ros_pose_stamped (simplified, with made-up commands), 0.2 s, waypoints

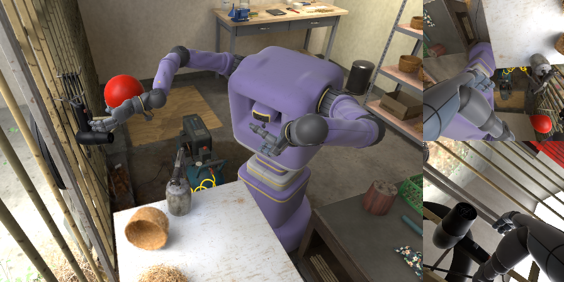R 804 -285 369, 56 -82 -12, 82 57 0, 83, tips 17 -11 104, 26 92 106, 7 92 106. L 574 216 427, -3 -98 -17, 44 -17 88, 83, tips 17 11 104, 26 -91 107, 7 -91 107. Camera 1132 566 923, -56 -54 -62, -70 72 0
right_pose: {position: {x: 0.8036, y: -0.2853, z: 0.3687}, orientation: {x: 0.350, y: 0.663, z: -0.306, w: 0.587}}
right_gripper: {position: 0.0826}
right_thumb: {thumb_x: 0.0167, thumb_y: -0.0109, thumb_z: 0.1042}
right_index: {index_x: 0.0263, index_y: 0.0916, index_z: 0.1063}
right_middle: {middle_x: 0.0072, middle_y: 0.0916, middle_z: 0.1063}
left_pose: {position: {x: 0.5742, y: 0.2163, z: 0.4266}, orientation: {x: 0.748, y: 0.164, z: -0.157, w: 0.624}}
left_gripper: {position: 0.0826}
left_thumb: {thumb_x: 0.0166, thumb_y: 0.0111, thumb_z: 0.1041}
left_index: {index_x: 0.0263, index_y: -0.0913, index_z: 0.1068}
left_middle: {middle_x: 0.0072, middle_y: -0.0913, middle_z: 0.1068}

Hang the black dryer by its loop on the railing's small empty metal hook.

right_pose: {position: {x: 0.7814, y: -0.2533, z: 0.3713}, orientation: {x: 0.351, y: 0.663, z: -0.307, w: 0.586}}
right_thumb: {thumb_x: 0.0167, thumb_y: -0.0115, thumb_z: 0.1043}
right_index: {index_x: 0.0263, index_y: 0.0915, index_z: 0.1068}
right_middle: {middle_x: 0.0072, middle_y: 0.0915, middle_z: 0.1068}
left_pose: {position: {x: 0.5743, y: 0.2164, z: 0.4264}, orientation: {x: 0.748, y: 0.164, z: -0.157, w: 0.624}}
left_thumb: {thumb_x: 0.0167, thumb_y: 0.0109, thumb_z: 0.1047}
left_index: {index_x: 0.0263, index_y: -0.0915, index_z: 0.1068}
left_middle: {middle_x: 0.0072, middle_y: -0.0915, middle_z: 0.1068}
